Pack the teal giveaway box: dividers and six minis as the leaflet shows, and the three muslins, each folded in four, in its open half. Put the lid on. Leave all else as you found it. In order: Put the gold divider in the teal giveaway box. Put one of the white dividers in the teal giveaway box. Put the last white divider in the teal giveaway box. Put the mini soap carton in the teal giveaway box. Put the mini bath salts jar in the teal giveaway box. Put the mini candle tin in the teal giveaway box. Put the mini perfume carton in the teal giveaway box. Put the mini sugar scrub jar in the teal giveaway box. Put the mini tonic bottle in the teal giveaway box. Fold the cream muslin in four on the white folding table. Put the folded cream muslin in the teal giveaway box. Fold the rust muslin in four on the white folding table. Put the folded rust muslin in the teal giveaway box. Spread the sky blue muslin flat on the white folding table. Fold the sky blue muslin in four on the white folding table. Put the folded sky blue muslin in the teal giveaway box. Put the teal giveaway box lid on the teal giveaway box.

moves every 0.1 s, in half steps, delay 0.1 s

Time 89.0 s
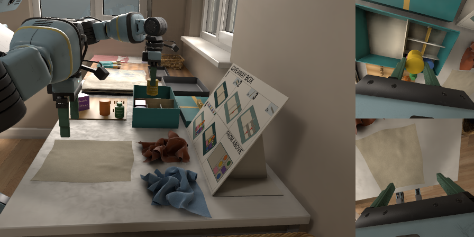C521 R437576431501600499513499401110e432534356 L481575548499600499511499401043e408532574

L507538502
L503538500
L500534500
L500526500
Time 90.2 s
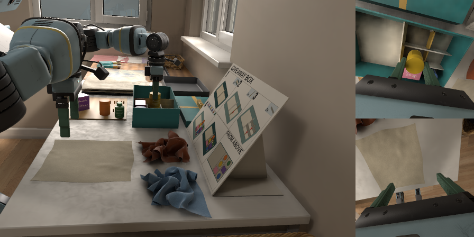C521 R437575431501600499513499401110e432534356 L483589549500600499511499401043e409539574

L500522500
L500524500
L500526500
L500524500
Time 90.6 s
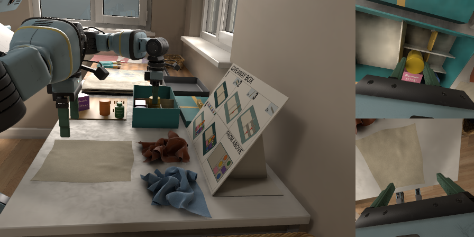C521 R437575431501600499513499401110e432534356 L483594549500600499511499401043e409541575

L500520500
L500516500e500498500
L500512500e500500500
L500506500e500498500
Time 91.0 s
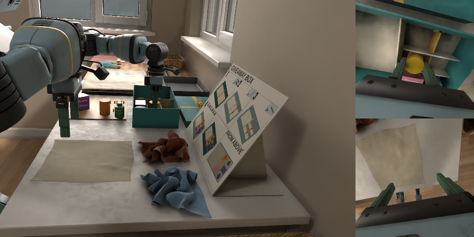C521 R437576431501600499513499401110e432534356 L483598549500600499511499401043e409543575

Le499502501
hold
hold
L500504500500498500505
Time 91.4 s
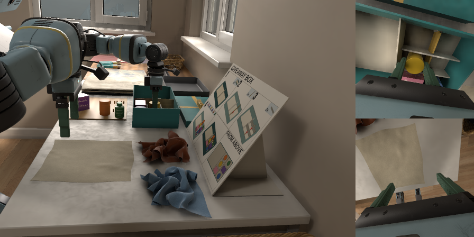C521 R437575431501600499513499401110e432534356 L483598549500600499511499401044e409543575

hold
L500502500500500500500
hold
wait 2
L500494500
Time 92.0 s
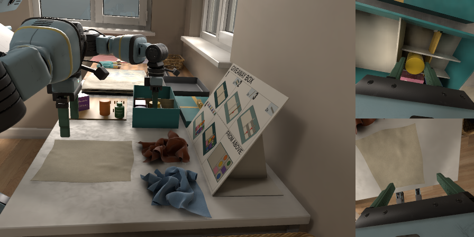C521 R437575431501600499513499401110e432534356 L483598549500600499511500401049e409543575

L500484500
L499468501
L497456500
L486450500
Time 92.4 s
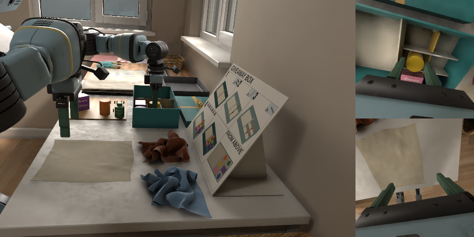C521 R437575431501600499513499401110e432534356 L482595549500600500511500401049e409541575

L472452502500498500500
L450460506500490500500e465478536
L432474504500484500503e452484546
L419488505500478500500e442490553
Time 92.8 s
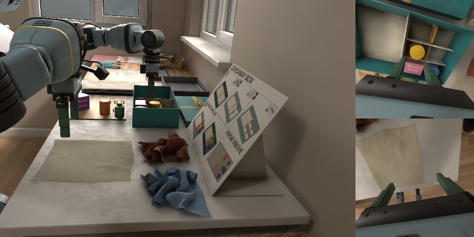C521 R437575431501600499513499401110e432534355 L477585549500600500514500401049e405537579

L414500508500474503500
L414500508500474503500
L412498507499474501500
L411500505500474500500
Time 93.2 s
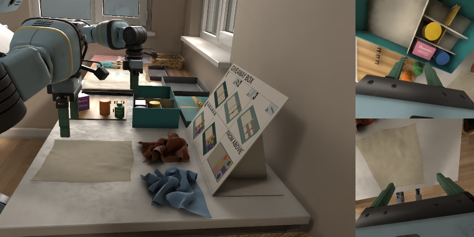C521 R437576431501600499513499401110e432534356 L461584550500600500529500404052e392536590

L411502508500474500503
L412502507499472501500e433502534
L412500507499472501500
L412500507500474503500
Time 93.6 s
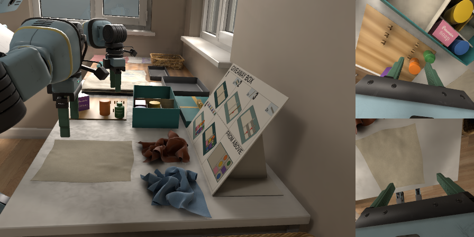C521 R437575431501600499513499401110e432534356 L440584552501600500549500413055e378538599

L412502507500474503500
L412502507499474501500
L415504507499476501503
L425512506500480503500
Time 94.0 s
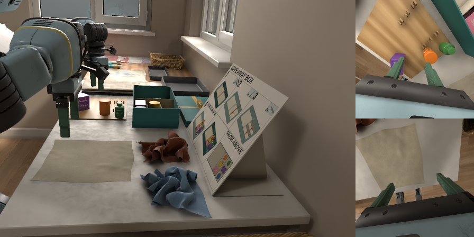C521 R437576431501600499513499401110e432534356 L421584553501600500565500424055e363541604

L435522504501486501500
L453534503
L469542502499498501500
L486542503
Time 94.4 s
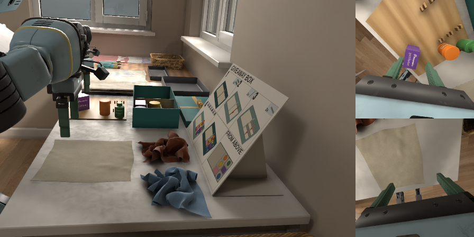C521 R437575431501600499513499401110e432534356 L407588554501600501573500431058e351545606

L494538500
L500528500
L500518500
L500508500
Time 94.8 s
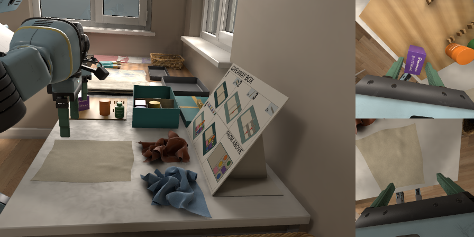C521 R437575431501600499513499401110e432534356 L405596554500600500573500432058e348547606

hold
L500500500
hold
L500500500500500500497
hold
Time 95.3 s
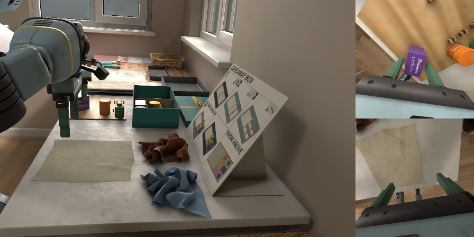C521 R437575431501600499513499401110e432534356 L405597554500600500573500432058e348548606

L500500500500500500497
hold
L500500500500500500497
hold
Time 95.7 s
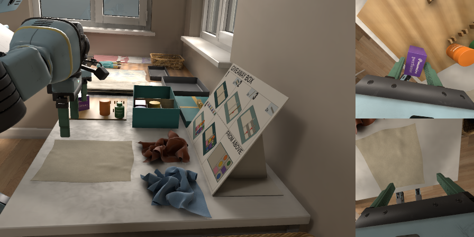C521 R437575431501600499513499401110e432534356 L405597554500600500573500432049e348548606

L500500500500500500497
hold
L500500500500500500497
hold
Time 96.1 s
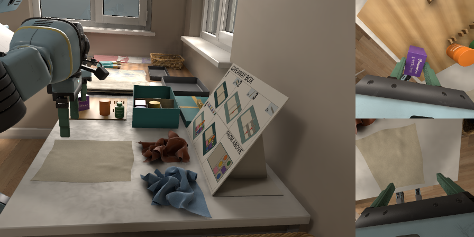C521 R437575431501600499513499401110e432534356 L405597554500600500573500432043e348548606

L500500500500500500497
hold
L500500500500500500497
hold
L500500500500500500497
hold
L500500500500500500497
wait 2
L500490500
L500478500
L501460501
